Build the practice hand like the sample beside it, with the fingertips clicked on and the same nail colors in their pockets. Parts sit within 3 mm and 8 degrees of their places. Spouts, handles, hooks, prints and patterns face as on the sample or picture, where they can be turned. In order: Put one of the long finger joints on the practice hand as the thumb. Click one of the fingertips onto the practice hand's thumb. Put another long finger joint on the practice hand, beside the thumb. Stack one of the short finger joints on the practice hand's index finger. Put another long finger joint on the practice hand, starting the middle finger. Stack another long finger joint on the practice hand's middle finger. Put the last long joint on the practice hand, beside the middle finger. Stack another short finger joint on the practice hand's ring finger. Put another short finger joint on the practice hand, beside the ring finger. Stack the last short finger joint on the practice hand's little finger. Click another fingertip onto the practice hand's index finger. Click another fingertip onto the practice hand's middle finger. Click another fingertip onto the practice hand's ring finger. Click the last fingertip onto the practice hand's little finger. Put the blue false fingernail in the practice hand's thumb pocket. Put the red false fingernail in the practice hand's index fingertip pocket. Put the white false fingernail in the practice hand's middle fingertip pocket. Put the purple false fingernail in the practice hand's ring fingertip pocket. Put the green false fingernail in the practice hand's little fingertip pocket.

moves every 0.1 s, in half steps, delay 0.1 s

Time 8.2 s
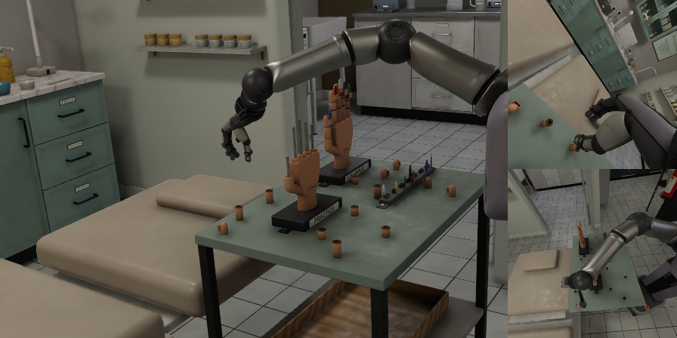C518 R482614614513598511433500574031t513517605i520560606m505561605r491534555e568551595

R484590494505522494500i500502500m500501500r500500501
R491560494505514496500
R496532495
hold
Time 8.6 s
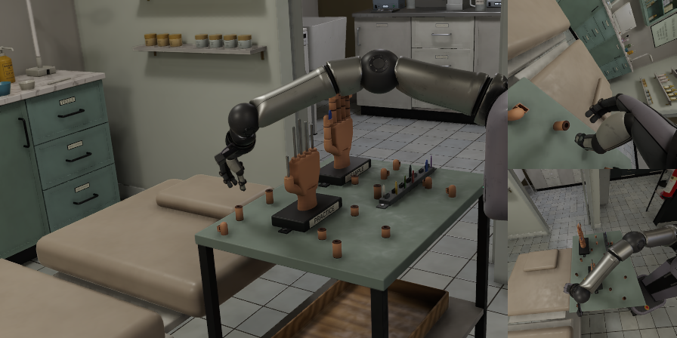C518 R479629614519597513443500582030t513518605i520560605m505560605r491534556e559564588

hold
R502498499
hold
R500506500500502500500
R500520500500504500500
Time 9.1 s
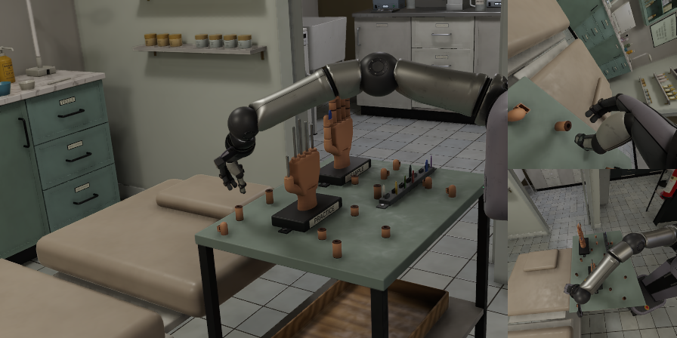C518 R479629614519597513443500582030t513518605i520561605m505561605r491534556e558565587

R498538501500506497500
R497554500500508497500
R499558498
R500550497
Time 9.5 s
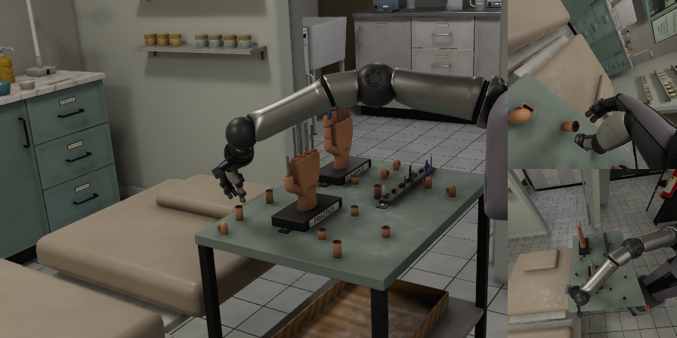C518 R479636614520597512446501584030t513518605i520561605m505561605r491534556e556570586

R502532499
hold
hold
hold
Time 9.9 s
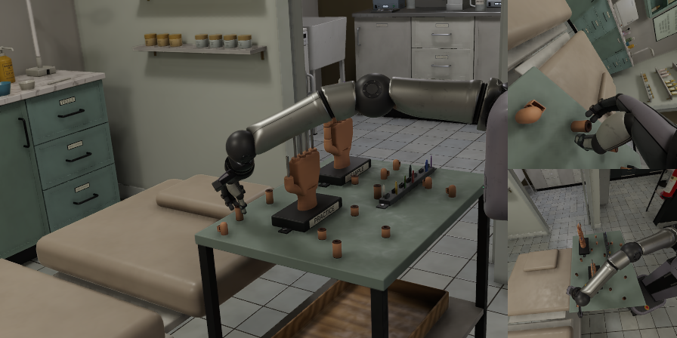C518 R479642614521597512447501585030t513518605i520561605m505561605r491534556e555575585

R500498497t500501500i500499500
R500500497t500510500i500490500m500491500
Rt500512500i500488500m500488500
Rt500509500i500491500m500491500
Rt500505499i500497499m500498499r500500499
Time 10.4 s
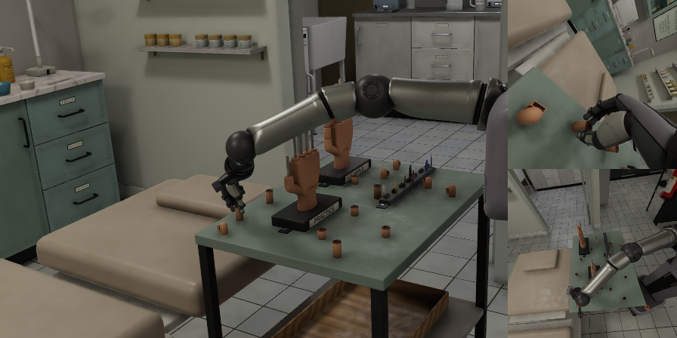C518 R479642614521597512447501585014t513526605i520552606m505553606r491534556e555576585

Rt501509497i499497498m500497498r500500497
Rt501513495i499496498m500495497
Rt501512496i499495498
R503496498i499494498m500493497r500500498
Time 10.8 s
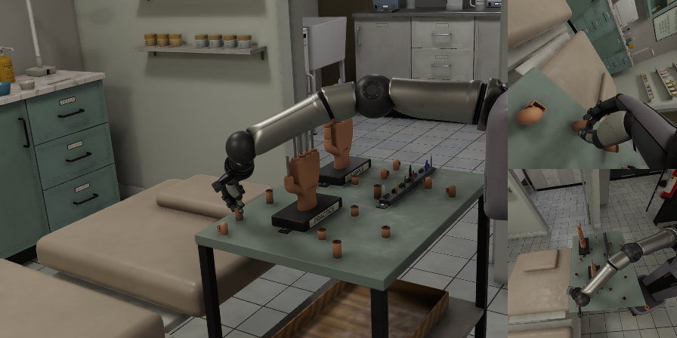C518 R479642614521597512447501585011t513528604i520551605m505553605r491534554e555576585

R503480498r500500498
R503458498t500509498i499495499m500494498r500500498
R506426495t500507498i500496499m499495498r500500498
R515404489r500500498
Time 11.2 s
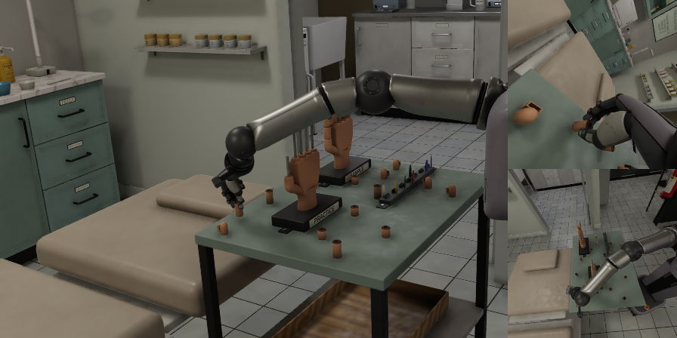C518 R479640614521597512447500585011t513528604i520551605m506553605r491534551e555574585

R527390483r500501498e532412517
R540386476i499497499r500501498e543402518
R552388470502490499500e559394524
R561392466502476499500t500509497r500501498
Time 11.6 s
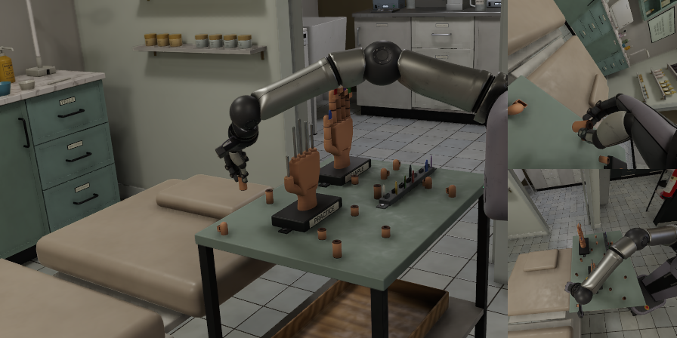C518 R483621612520597513447500585011t513527604i520550605m505552605r491535549e560560587

R570398460500458500500t500510497i499496499
R577404457500442500500t500511496i499495498m500494498r500501499
R582412453499432498500t500512496e621418551
R583424450499430498500e620442554
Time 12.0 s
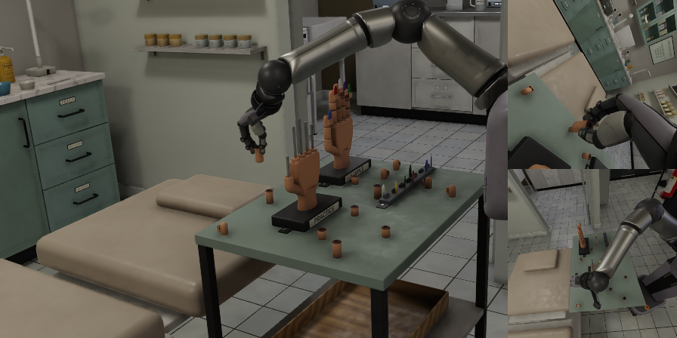C518 R495603605516597518427499568011t513528604i520550605m505552605r491536547e575540593

R575446453499442498500e604464548
R565472460499458498500
R542502472500476497500
R521522485499488498500
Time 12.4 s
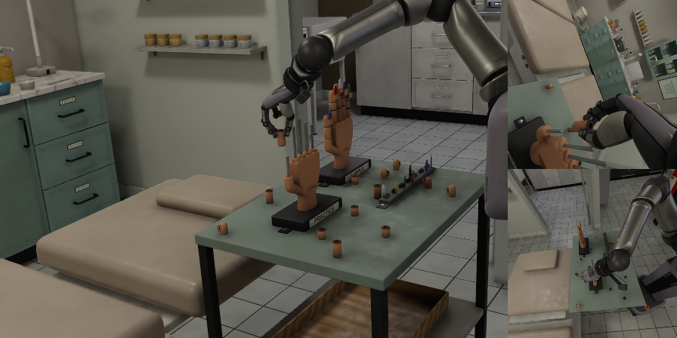C518 R507594598509597522409499541011t512528604i520550605m505553605r491536547e593532601

R505524494
hold
R499504498500500500500
hold
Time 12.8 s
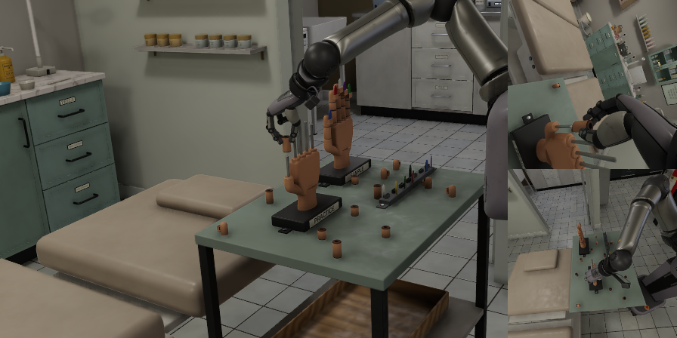C518 R509598598509597522407500538011t512528604i520550605m505553605r491536547e595532602

hold
R500506497501500502500
R502512496500500503500
R502526496
R500536497
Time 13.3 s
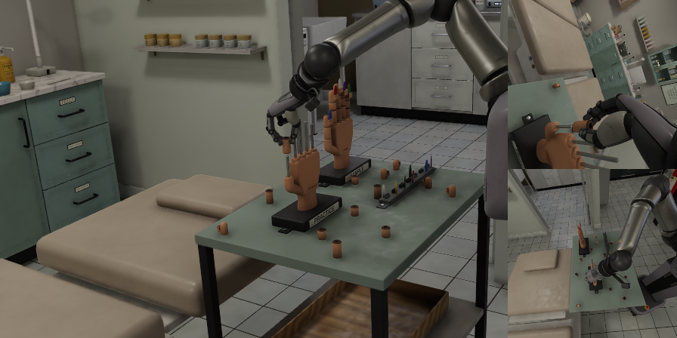C518 R509598598509597522407500538011t512528604i520550605m505553605r491536547e595532602

R500550497e484514504
R500558497e480516507
R500554497
R500542497
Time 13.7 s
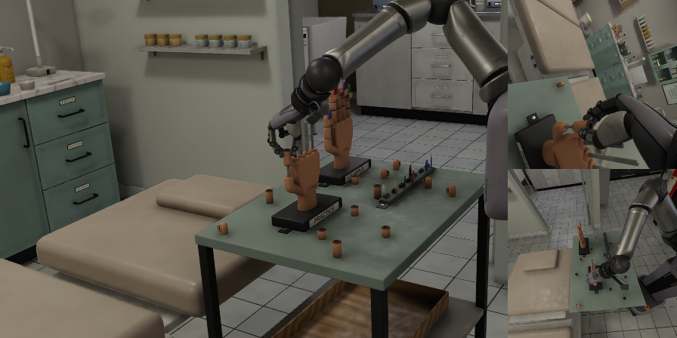C518 R509605597508597522407499538011t512528604i520550605m505553605r491536547e593534603

R500526497
hold
hold
hold
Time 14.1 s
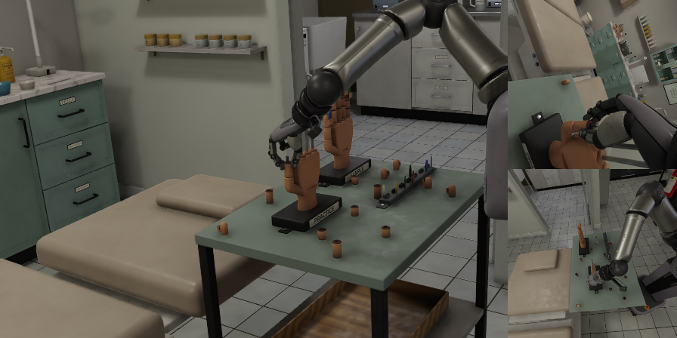C518 R509612597508597522407499538011t512528604i520550605m505553605r491536547e590535603

R500498497t500506499i500498500m500496499
R499496498t501500500i500499500m500499500
Rt500499500i500501500m500502500
R499494498t500497500i500503500m500503500
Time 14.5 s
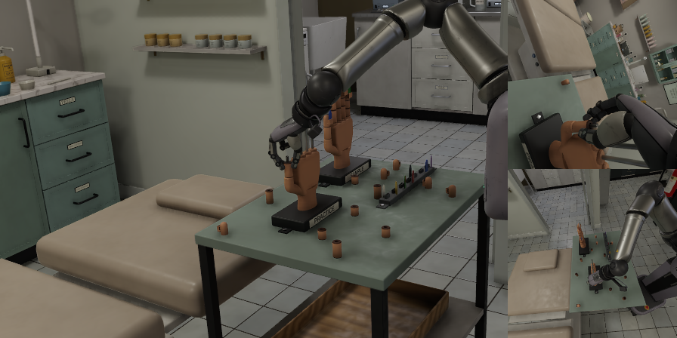C518 R509612597508597522407499538012t512527604i520551605m505553605r491536547e590535603

R500480497t500497500i500504500m500504500
R498460497498502501500t500492500i500509500m500508500r500499502
R490436497497506502500t500491500i500509500m500507500r500499504
R476424498495512504500r500499504
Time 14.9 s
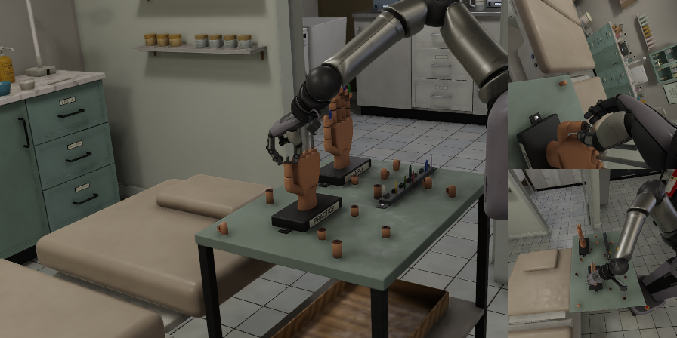C518 R508608597508597521408499538024t512522604i520557605m505559605r491536548e591534603

R450440496495516504500i500504500r500499505
R425474495492520503500t500498500r500499504e442518475
R408518495491524504500r500499504e416538472
R402552497489528505500
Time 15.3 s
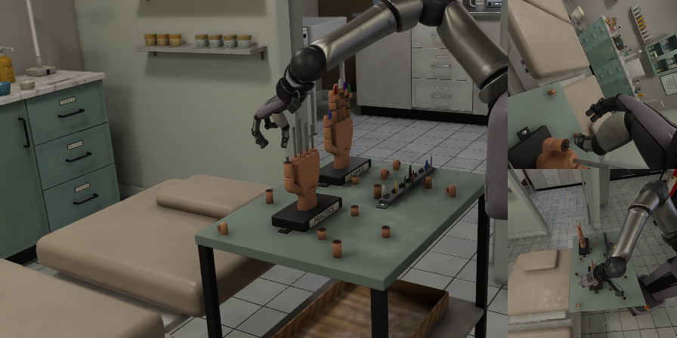C518 R500600597508598517412499547034t512516604i520563605m505562605r491534554e588534599

R406576499489532508500
R412588497488532511500
R420596496488532511500
R429602497490532510500
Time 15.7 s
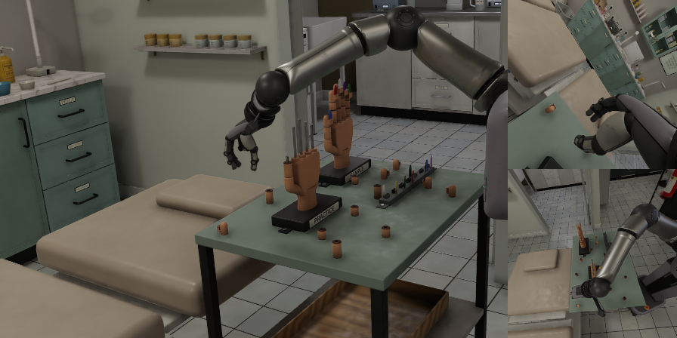C518 R483613596506599508422500563034t512516604i520563605m505563605r491534555e572544593

R437606498491528509500e432598467
R446608497493526510500
R462602498494520509500
R476592498497514507500
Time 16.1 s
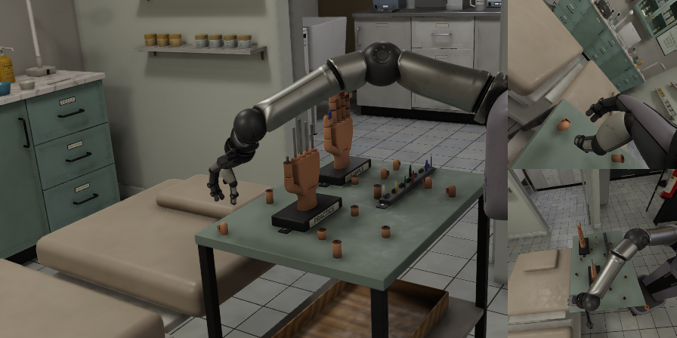C518 R472631596502600501434501575034t512516604i520563605m505563605r491534555e560560587

R490572497
R499554498
R502530499
hold
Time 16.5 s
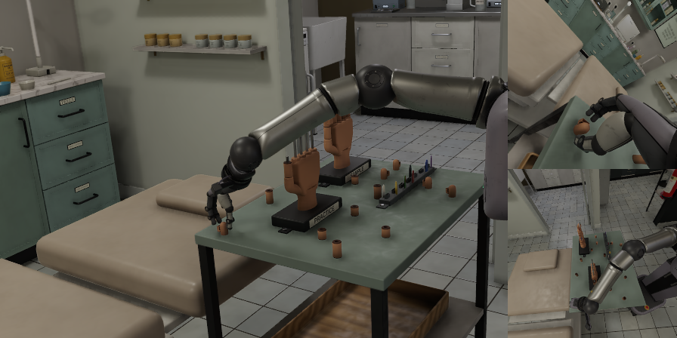C518 R470644596501600500437500578034t512516604i520563605m505563605r491534555e555571584

hold
hold
R500500497498502501500t500504500i500496500m501496500
R502502496t500505500m501495500
Rt500505500i500496500m500495500
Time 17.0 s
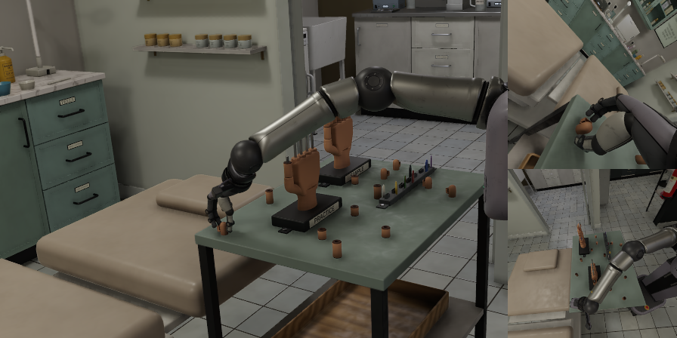C518 R470645596500600500438500578031t512517604i520561605m505561605r491534555e555572583

Rt500504500i500496500m500495500
Rt500504500i500496500m500495500
Rt500504500i500496500m500495500
Rt500499500i500496500m500499500
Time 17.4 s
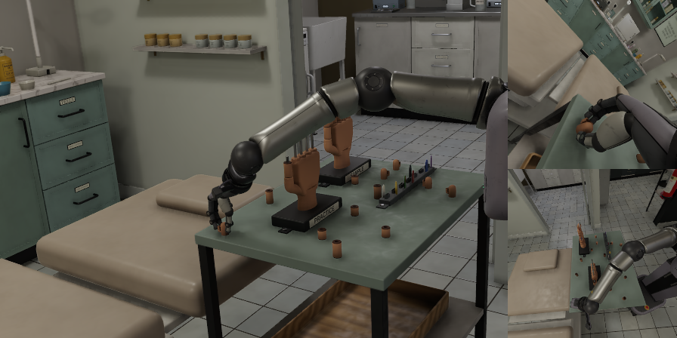C518 R470645596500600500438500578022t512522604i520557605m505556606r491534555e555572583

Rt500499500i500496500
Ri500495500
R502494499i500495500
R502476499t501504499i500499500m500498499
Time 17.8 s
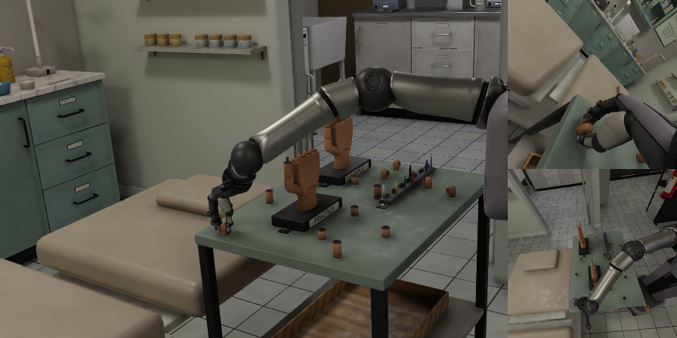C518 R470645596500600500438500578021t512520605i520553605m505555606r491534555e555572583

R503454498500496500500t501511498i499498499m500495498r500500499
R519428492500480500500t502516496i499496498m500493497r500500497e527436530
R540412484500458500500t501516496i499494498e551408554
R566412472500432500500i499492497m499492497
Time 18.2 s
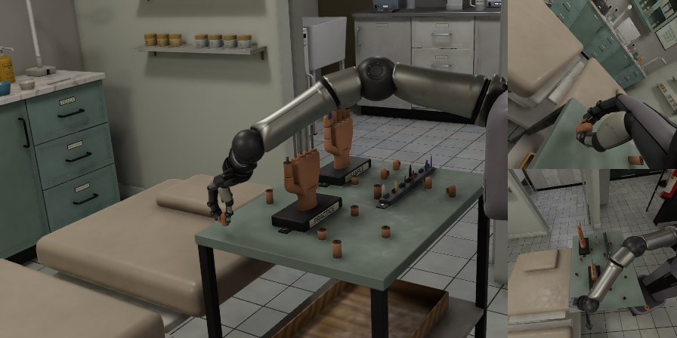C518 R471638595500600500433500574018t513523604i520552605m506554605r491534554e557567585

R589422463500414500500r500500498
R601438455500402500500r500500498
R602452454500396500500r500500498e607462598
R598464454499392498500e604500603
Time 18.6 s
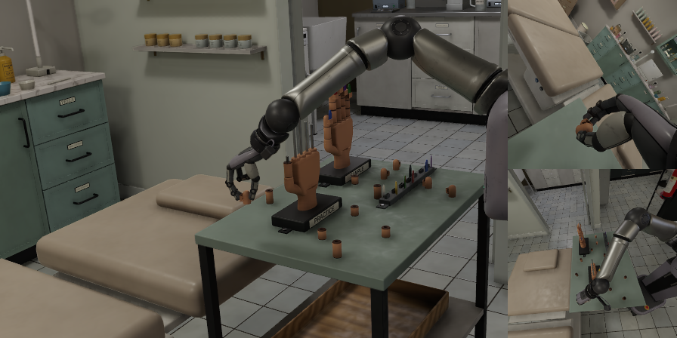C518 R486625590500600500406500533017t512523605i520552605m505553605r491534551e572549598

R594470457499392498500m500493498r500501498e596534603
R593476458499392498500e585558594
R591482459500394500500
R592488461498392501500r500501498
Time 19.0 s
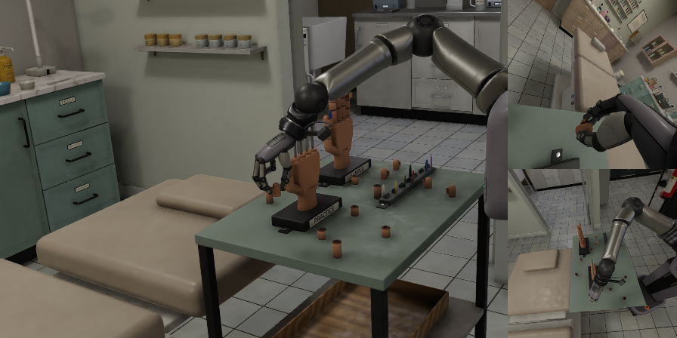C518 R502620582500600501404500471017t512523605i520552605m505553605r491535549e588552615

R592494461497392500500
R592500461499392498500
R594506459499392498500
R596516458499392498500
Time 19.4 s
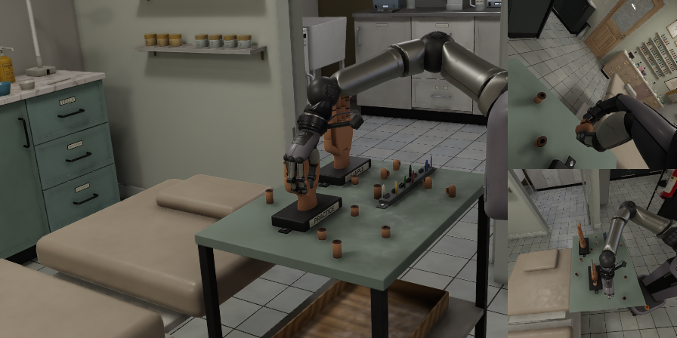C518 R518619576499600501440500420017t512523605i520552605m505553605r491536547e597563624

R599528456499392498500e493540507
R597548457499394498500e486542505
R590566460498398497500
R569584470498412497500
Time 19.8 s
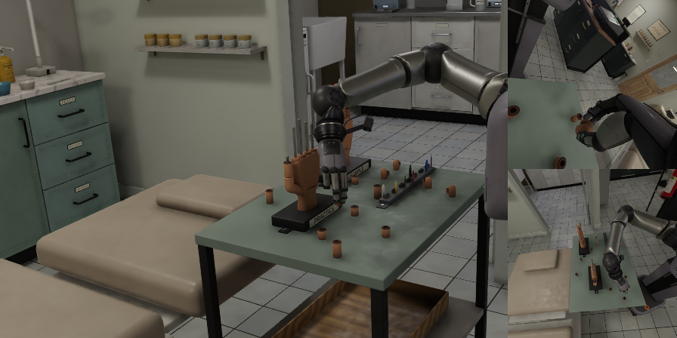C518 R535624569499600501499501400017t512523605i520552605m505553605r491536547e597569626

R546588479499430498500
R525580487500454500500
R513564493502476499500
R505538496
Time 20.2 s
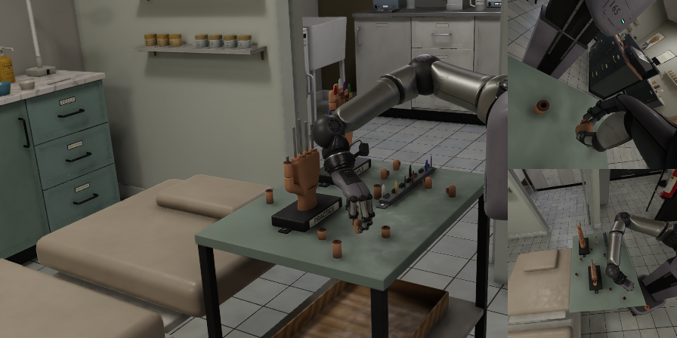C518 R543639566500600500538500407017t512523605i520552605m505553605r491536547e591575625

R500516497500498500500
hold
R499500498500500500500
hold
hold
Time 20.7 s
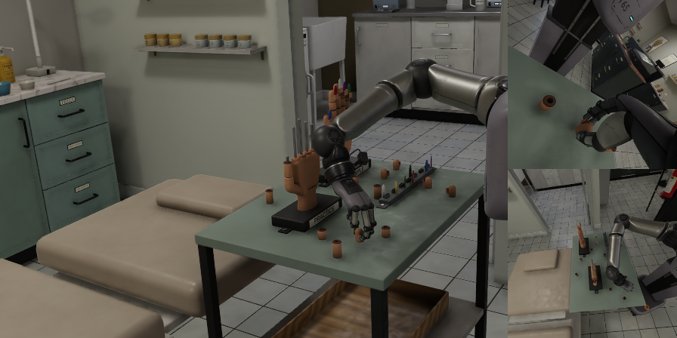C518 R543642566500600500540500408017t512523605i520552605m505553605r491536547e590577624

R502506496499500506500
R505510494499500508500
R506514495499500508500
R503512498
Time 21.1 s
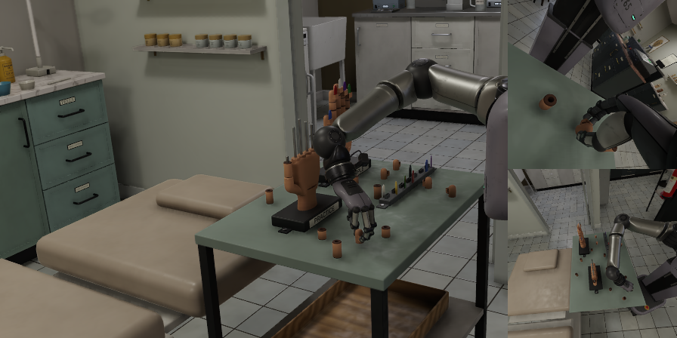C518 R543643566498600499540500408017t512523605i520552605m505553605r491536547e590577625

R500510497
hold
R500504497
hold
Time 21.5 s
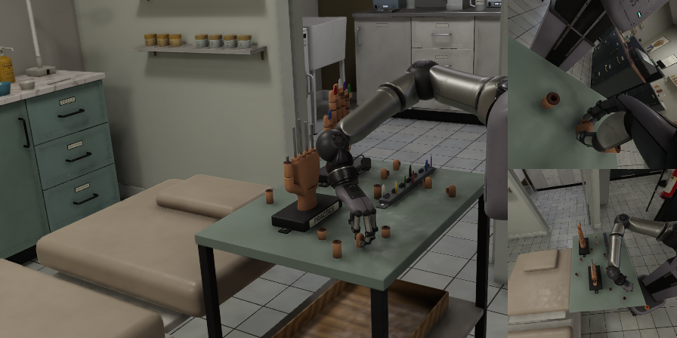C518 R543645566496600499540501408017t512523605i520552605m505553605r491536547e591578625

hold
Rt500508498i499497499m500496498
Rt501500500i500501500m500500501
Rt500499500i500502500m500502500
Rt500497500i500503500m500503500
Rt500497500i500504500m500504500
Rt500492500i500509500m500509500r500499502
Ri500510500m500509500r500499504
